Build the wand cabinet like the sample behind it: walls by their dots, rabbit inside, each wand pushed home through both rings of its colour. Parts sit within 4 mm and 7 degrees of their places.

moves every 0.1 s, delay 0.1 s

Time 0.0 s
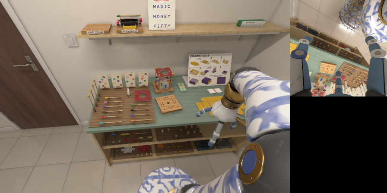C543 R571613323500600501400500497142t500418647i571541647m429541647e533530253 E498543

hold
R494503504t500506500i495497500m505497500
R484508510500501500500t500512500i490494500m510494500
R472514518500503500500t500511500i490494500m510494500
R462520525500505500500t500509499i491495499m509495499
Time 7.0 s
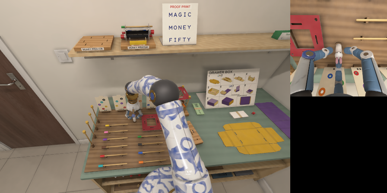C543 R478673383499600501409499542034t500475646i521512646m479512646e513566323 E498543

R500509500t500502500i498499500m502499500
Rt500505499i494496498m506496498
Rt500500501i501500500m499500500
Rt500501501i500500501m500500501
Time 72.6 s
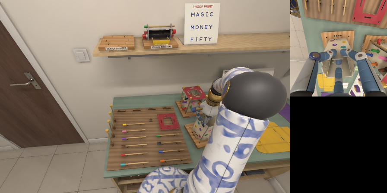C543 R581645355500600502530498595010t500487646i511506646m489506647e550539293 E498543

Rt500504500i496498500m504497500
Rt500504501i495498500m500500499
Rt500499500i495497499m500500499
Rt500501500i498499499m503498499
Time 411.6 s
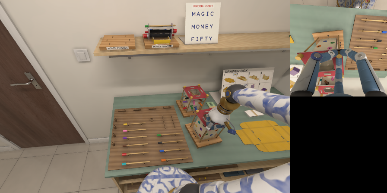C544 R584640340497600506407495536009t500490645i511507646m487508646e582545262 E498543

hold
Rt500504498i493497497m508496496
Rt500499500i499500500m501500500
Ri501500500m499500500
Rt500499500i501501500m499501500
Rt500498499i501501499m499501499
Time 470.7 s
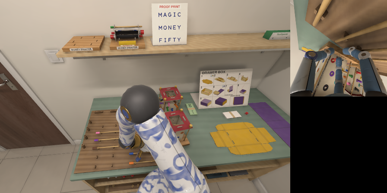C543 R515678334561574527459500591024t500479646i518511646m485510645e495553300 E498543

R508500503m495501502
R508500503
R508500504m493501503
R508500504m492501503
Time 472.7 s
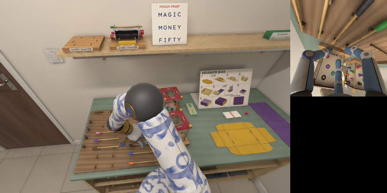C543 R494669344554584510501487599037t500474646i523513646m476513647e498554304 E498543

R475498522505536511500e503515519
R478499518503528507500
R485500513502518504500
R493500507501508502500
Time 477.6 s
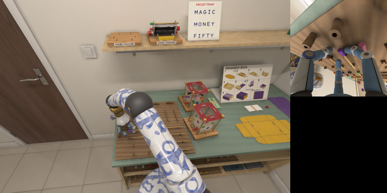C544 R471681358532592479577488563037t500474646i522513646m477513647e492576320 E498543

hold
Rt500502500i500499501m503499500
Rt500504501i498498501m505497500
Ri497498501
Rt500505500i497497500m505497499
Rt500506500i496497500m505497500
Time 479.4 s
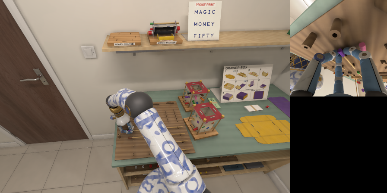C544 R471681358532592479577488563010t500492647i519512646m493504647e492576320 E498543

hold
Rt500503499i498498499m502499498
Rt500506497i493495497m507496495
Rt500511494i487492493m513493491
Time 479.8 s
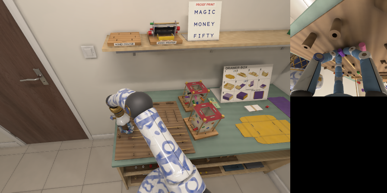C544 R471681358532592479577488563008t500493646i519511646m494504646e492576320 E498543

R500498500t500512493i484491492m515491490
R502490500501500500500t500508496i490494495m510494494
R506483499503500499500
R521482499506501499500
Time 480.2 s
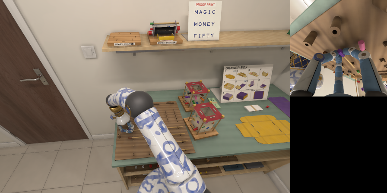C544 R472677358533593481577486563007t500494646i517511646m494504645e493573318 E498543

R536484500509501499500
R549485501511501499500
R555486500513501498500t500509495i489493495m511493493
R558486500513501498500t500510494i487492493m513492491
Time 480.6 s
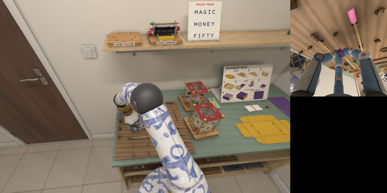C544 R492671359534594495577475558006t500494646i517510646m494504645e501558310 E498543

R559486500513501499500t500512493i485491492m514491490
R558486501513501499500e524474479
R557487500512501499500
R557489501511500499500t500511494
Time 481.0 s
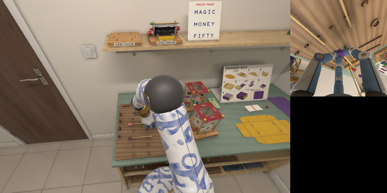C544 R517665360534593513578464551006t500494646i517510646m494504645e511546301 E498543

R553492501509500499500t500510495i487492494m513492492
R542495501506501499500t500511494i486491493m514491491
R528498501503501500500t500510495i487492494m513492492
R515499501502500500500t500509495i489493495m511493493
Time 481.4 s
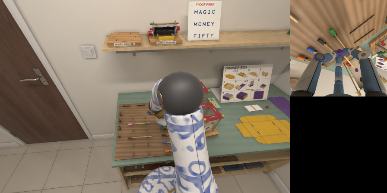C544 R535663361534591521579460547006t500494646i517510646m495504646e517542297 E498543

Rt500508496i490494496m509494494
R500499500500500499500i490494495
hold
hold
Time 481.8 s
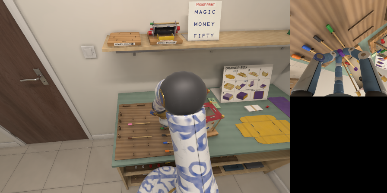C544 R536663361535591522578459547006t500493646i517510646m494504646e517542297 E498543

R507500500
R514500501
R518499501500499501500
R517499500
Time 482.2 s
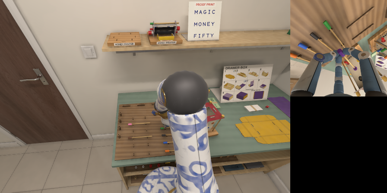C544 R541663361535591522578459547006t500493646i517510646m494503646e519541297 E498543

R514499500
R510500500
R507500500
R507500500
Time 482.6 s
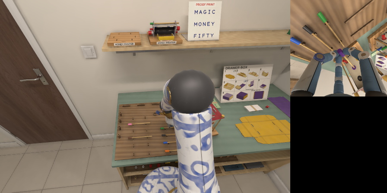C544 R546663361534591522578459547006t500493646i517510646m494503646e521541297 E498543

R507500501
R506500501
R506499501
R507499500
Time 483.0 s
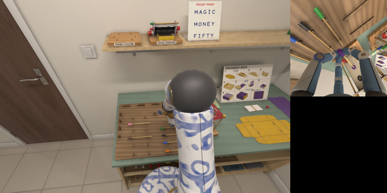C544 R549663361534591522578459547006t500493646i518510646m494503646e523541298 E498543

R505500500t500509495i488494495m511494493
Rt500511494i487493494m513493492
Rt500512493i485493492m514492490
hold
R501500500t500511494i486493493m513492491
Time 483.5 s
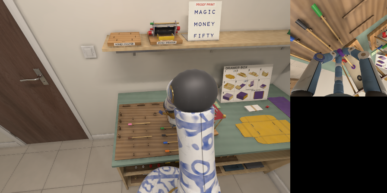C544 R550663361534591522578459547006t500494646i517510646m495503645e523541298 E498543

R503500500500500501500t500512493m514492490
R505500501i485493492
R507500500
R507500500
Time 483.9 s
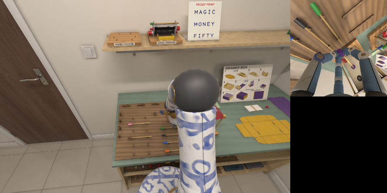C544 R551663362533592522578460547006t500494646i517510646m495503645e524541298 E498543

R507499500500499500500
R507499500500499501500
R507500500
R507500500
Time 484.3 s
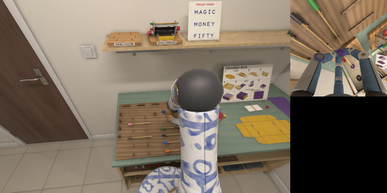C543 R554663362533592522578461548006t500494646i517510646m495503645e526541298 E498543

R507500500
R507499500
R508499501
R507500501
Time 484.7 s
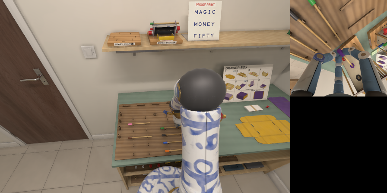C544 R557662362532592523578461548006t500494646i517510646m495503645e527541298 E498543

R507500500
R507500500
R508500501
R507500501
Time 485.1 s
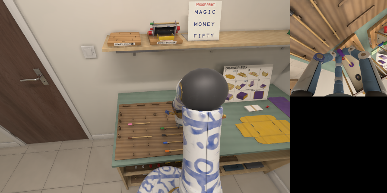C543 R560663362532592522578461548006t500494646i517510646m495503645e529541299 E498543

R507500500
R507499500
R508500501
R507500501
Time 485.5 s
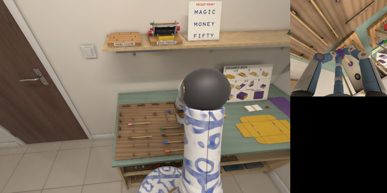C543 R562662362532592522578461548006t500494646i517510646m495503645e530541299 E498543

R507500500
R507499500
R508500501
R508500501
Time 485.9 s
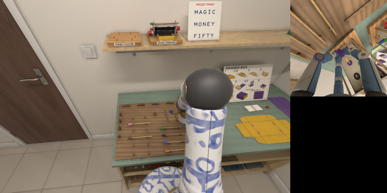C543 R565662362532592523578461548006t500494646i517510646m495503645e531541299 E498543

R507500500
R507500500
R507500501
R508500501
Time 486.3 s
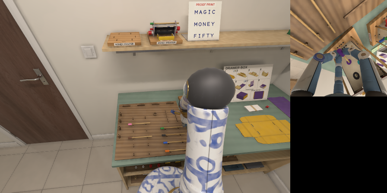C544 R568663362533592522578460548006t500494646i517510646m495503645e533541300 E498543

R508499501
R507499500
R506500500
R506500501
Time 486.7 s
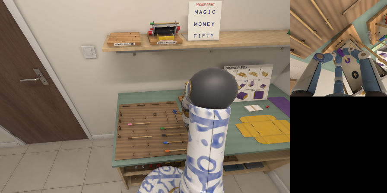C544 R571662362533592523578460548006t500494646i517510646m495503645e534541300 E498543

R507500501
R506500501
R504500500
hold
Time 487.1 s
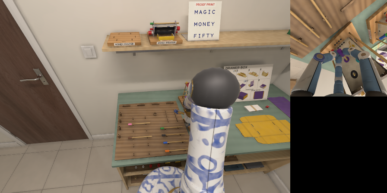C544 R573662363533592523578460548006t500494646i517510646m495503645e535542300 E498543

hold
hold
R498500500t500506497i493496497m507496496
R496500500t500499500i499500500m501500500
R496500500i501500500m499500500
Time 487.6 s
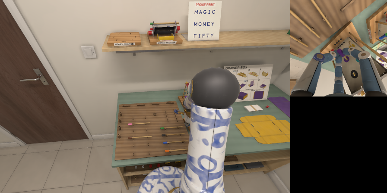C544 R572662363533592523578460548007t500493646i518510646m494503646e535542300 E498543

Rt500499500i501500500m499501500
Rt500499499i501501499m498501499
Rt500498499i502501499m498501499
Rt500489500i507504500m491506500
Rt500489501m490506501
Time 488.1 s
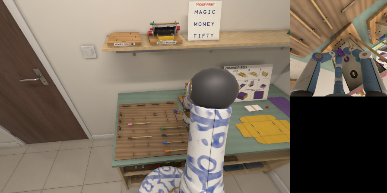C544 R571662363533592523578460548013t500490646i520512646m492505645e534542300 E498543

Ri504502501
R499500500500500499500t500496500i500500501
R491502499500501494500i498499501
R483503499500503488500i497498500
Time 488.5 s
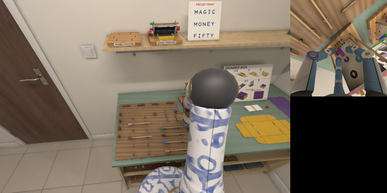C543 R571663363534591522578459548031t500479647i525514647m483510646e530542301 E498543

R477502500501504485500i496498499e448512508
R478502501502504483500i496498499e447516507
R484503506502503484500i496498500e454521509
R489504512501503486500e463523511
